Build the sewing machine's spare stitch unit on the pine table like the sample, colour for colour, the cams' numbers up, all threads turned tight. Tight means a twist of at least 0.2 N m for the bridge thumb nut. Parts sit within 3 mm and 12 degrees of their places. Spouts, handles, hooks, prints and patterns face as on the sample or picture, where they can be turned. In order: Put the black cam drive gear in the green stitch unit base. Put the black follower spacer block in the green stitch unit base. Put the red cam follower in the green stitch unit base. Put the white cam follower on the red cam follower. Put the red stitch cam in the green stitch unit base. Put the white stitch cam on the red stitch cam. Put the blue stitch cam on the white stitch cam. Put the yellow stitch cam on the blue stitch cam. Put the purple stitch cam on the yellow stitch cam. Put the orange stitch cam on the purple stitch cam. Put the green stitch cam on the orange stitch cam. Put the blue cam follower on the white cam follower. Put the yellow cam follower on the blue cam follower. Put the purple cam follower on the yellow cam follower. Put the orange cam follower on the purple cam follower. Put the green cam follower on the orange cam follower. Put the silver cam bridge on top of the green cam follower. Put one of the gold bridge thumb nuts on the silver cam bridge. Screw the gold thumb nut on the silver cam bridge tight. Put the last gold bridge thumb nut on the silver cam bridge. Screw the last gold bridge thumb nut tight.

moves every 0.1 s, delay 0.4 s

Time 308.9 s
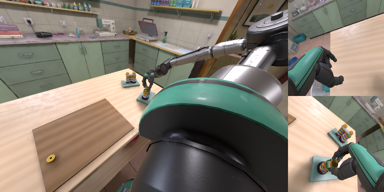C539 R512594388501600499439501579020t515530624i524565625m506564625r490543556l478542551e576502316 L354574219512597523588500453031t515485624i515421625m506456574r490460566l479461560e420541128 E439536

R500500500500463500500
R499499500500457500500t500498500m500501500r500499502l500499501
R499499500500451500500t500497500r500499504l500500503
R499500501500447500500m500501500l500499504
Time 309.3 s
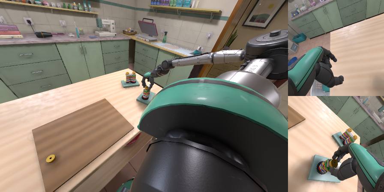C539 R512594388501600500422501562025t515528624i524568625m506567625r490541556l478542551e581510316 L354574219512597523588500453031t515485624i515421625m506456574r490460566l479461560e420541128 E439536

R500500501500444500500m500501500r500500506
R500500501500443500500l501497504
R500500501500444499500t500499500r500500504l501498503
R500500501500444499500i500501500l501499503
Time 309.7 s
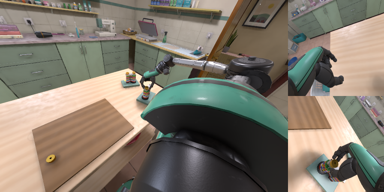C539 R512594388500600500400500501028t515526624i524569625m506568625r490540559l478541553e582527321 L354574219512597523588500453031t515485624i515421625m506456574r490460566l479461560e420541128 E439536

R500500500500455499500t500504500i500496500m500496500r500500502
R501501500500476498500
R502501500500493498500i500496500m500496500
R502500500500501499500t501500500i499500500m500501500
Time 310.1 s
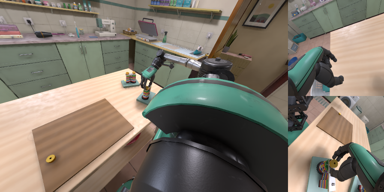C539 R512594388499600500432499427030t515525624i524569625m506569625r490540565l479538558e568535335 L354574219512597523588500453031t515485624i515421625m506456574r490460566l479461560e420541128 E439536

R501500500500514499500t501506499i499497499m500498499r500500499
R501501500500534499500t502513496i499493498m500494498r500500497l500500498
R501501500500549500500t502518494i499491497m500492497l501500497
R501500499500556501500r500500497
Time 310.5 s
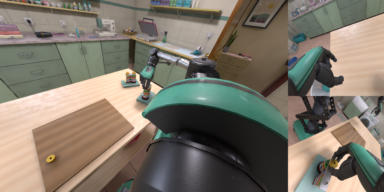C539 R512594388500600500458499409023t515528624i524566625m506566625r490540566l479539559e558537341 L354574219512597523588500453031t515485624i515421625m506456574r490460566l479461560e420541128 E439536

R501500499501557501500t503516495i498490497m500492497r500500497l501501497e542487465
R500500499501558500500r500500497
R500500500500556500500t506516496m499491497r500500497l500500498
R500500500500552501500t507516495i499491498r500500497l500500498
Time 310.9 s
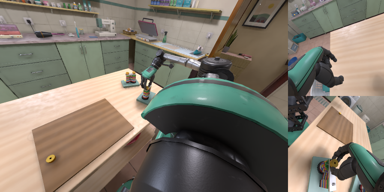C539 R512594388501600499418500443019t514531623i524565625m506565624r490540563l479539557e567534336 L354574219512597523588500453031t515485624i515421625m506456574r490460566l479461560e420541128 E439536

R501500501501547501500
R500500501500483500500t510517495i498493498r500501498l500501498
Rt510516495i497491497r500501498
hold
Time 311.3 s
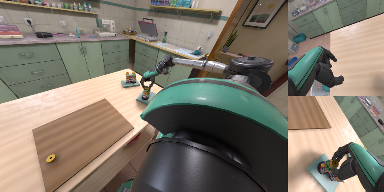C539 R512594388501600499402501521019t510531623i524564624m506565624r490540560l479539554e582527322 L354574219512597523588500453031t515485624i515421625m506456574r490460566l479461560e420541128 E439536

Ri498488497m500495498r499501499l500501499
hold
Rt502509497i499493498m500498499r500501500
Rt500501500i500499500m500499500r501500500l500499501
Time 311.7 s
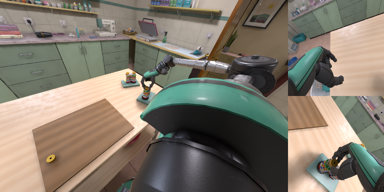C539 R512594388501600499401501517018t515531623i524566625m505562624r490541557l479540552e583526320 L354574218512597523588500453031t515485624i515421625m506456574r490460566l479461560e420541128 E439536

Rt501499500i500501500m500501500
Rt501499500i500502500r500499500
Rt501499500i500502500m500502500
Rt501498500i500503500m500503500
Ri500502500
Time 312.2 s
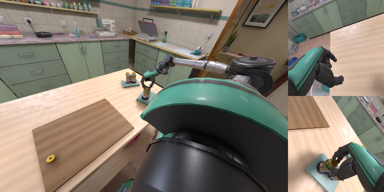C539 R512594388501600499401501517020t515530624i524567626m505562624r491542557l478541552e583527321 L354574219512597523588500453031t515485624i515421625m506456574r490460566l479461560e420541128 E439536

Ri500500499
Ri500499500
R499499498500499500500i500499500
R498499498500489501500
R499499499500470501500
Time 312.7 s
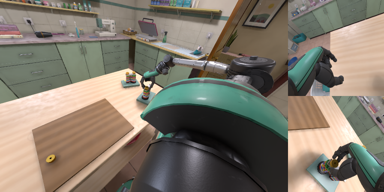C539 R512594388501600499401501516026t516528624i524570626m505566624r490541557l478540552e583527321 L354574219512597523588500453031t515485624i515421625m506456574r490460566l479461560e420541128 E439536

R499499500500455500500
R499500501500449500500
R499500501499457500500
R499499500499477500500
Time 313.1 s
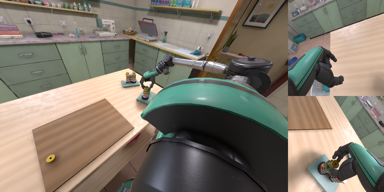C539 R512594387501600499400501504026t516527624i524569625m505566624r490541557l478540552e582527322 L354574219512597523588500453031t515485624i515421625m506456574r490460566l479461560e420541128 E439536

Rt498498500i500495500m502497501r500499509l501499508
hold
Ri500495500m501497501
Ri500495500m500495500
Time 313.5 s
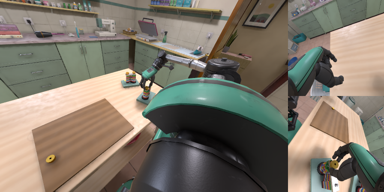C539 R512594387500600499417500444027t517526624i524569625m505566624r490541557l478540552e571533333 L354574219512597523588500453031t515485624i515421625m506456574r490460566l479461560e420541128 E439536

Ri500495500m499500500
Ri500495500m500501500
Ri500499500m500499500
Rt501510498i499495498m500493498r500501499l500500499
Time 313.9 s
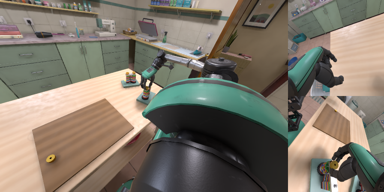C539 R512594387501600499418500442024t515524624i524564625m507564626r490540566l479539560e570534334 L354574219512597523588500453031t515485624i515421625m506456574r490460566l479461560e420541128 E439536

Rt502518496i498491497m500489496r500500497l500500497
Rt501516496i498492497m500491496l501500497
Rt501518496i498491497m499490496r500500497
Rt501520494i498489496m499489495r500500497l501501497
Rt502521494
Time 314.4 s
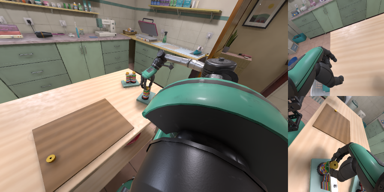C539 R512594387501600499418500442022t515525624i524561626m506562626r490540566l479539560e570534334 L354574219512597523588500453031t515485624i515421625m506456574r490460566l479461560e420541128 E439536

Rt502521493r500500497l500500498
Rt502522493i498488496m500488495r500500497l500500498
R500500501500503500500t502523492i498488495l500500498
R501500502500510500500m499487494r499501498l500501498
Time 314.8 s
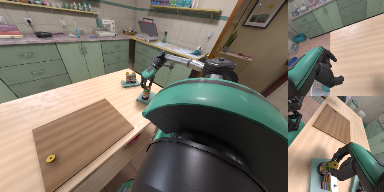C539 R512594387501600499418500442019t515527624i523560625m506561625r491540562l480539556e570534334 L354574219512597523588500453031t515485624i515421625m506456574r490460566l479461560e420541128 E439536

R501500502501515501500t501524492i498487495l500501498
R501500501501517501500t502526491i498485495m499485493r499501499
R501499502500517500500t504528489i497484494m499484492r500501499l500501499
R501500502500517500500i497485494r500501499
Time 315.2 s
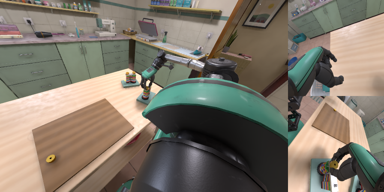C539 R512594388501600499416500445019t515528624i524560625m507562625r491540558l479540553e570534334 L354574219512597523588500453031t515485624i515421625m506456574r490460566l479461560e420541128 E439536

R500500502501517500500t507527490r500501499
R500499502501518500500t508527490r500501499
R500499502500516500500
R501499502500511500500t511527490m501483492r500501499
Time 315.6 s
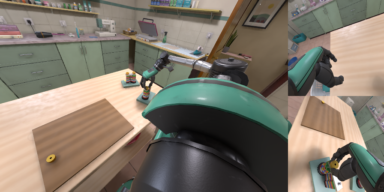C539 R512594388500600499406500467017t511529623i525559625m505562625r490541557l478541551e575532330 L354574219512597523588500453031t515485624i515421625m506456574r490460566l479461560e420541128 E439536

R500499502501508500500
R500499502501507500500t513527490
R501499501501507500500
R500500500500500500500t514528489
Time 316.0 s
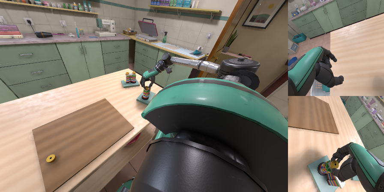C539 R512594388500600499401500488016t509529623i525558625m504562625r490542556l478542551e579530326 L354574219512597523588500453031t515485624i515421625m506456574r490460566l479461560e420541128 E439536

hold
Rt516528489i495486494m498482491
hold
hold
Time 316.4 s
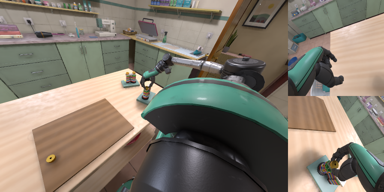C539 R512594388500600500400500497017t508529623i526558625m507563626r490543556l478542551e581529324 L354574219512597523588500453031t515485624i515421625m506456574r490460566l479461560e420541128 E439536

Rt515528490m500484492
Rt508514497i498493498m501492497
Rt499500500i501500500m501500500
Rt500499500i500501500m501501500
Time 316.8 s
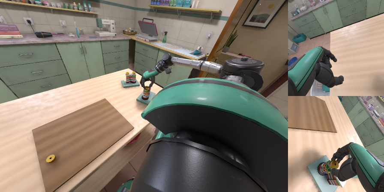C539 R512594387500600499400500493017t510529623i524559625m504562625r490543556l478542551e580529324 L354574219512597523588500453031t515485624i515421625m506456574r490460566l479461560e420541128 E439536

Rt501499500i500502500m500502500
Rt501498500i499502500m500502500
Rt501497500i500503500m499503500
Rt504492500i500511500m500507500r500498503l500499503
Rt504495501i500512500m501507500r500498506
